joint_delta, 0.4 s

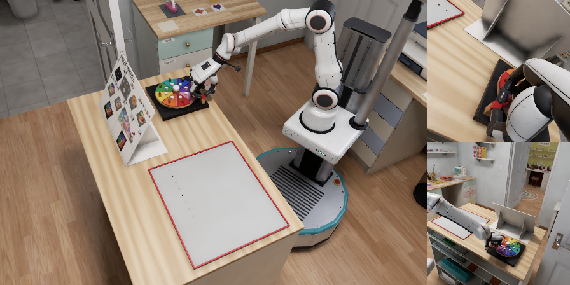R joints 72 13 115 44 41 -100, 344 -482 58, 4 -1 -100, 91 -42 4, 4, tips 26 47 154, 26 81 156, 10 64 89, -14 61 79, -31 60 72. Torso joints 464. Base. Camera 1360 394 1267, -52 -40 -75, -65 75 5

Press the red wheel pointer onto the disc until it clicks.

R500498500496503504505t500496500i500502500m500500500r500500500l501499500 B500500500
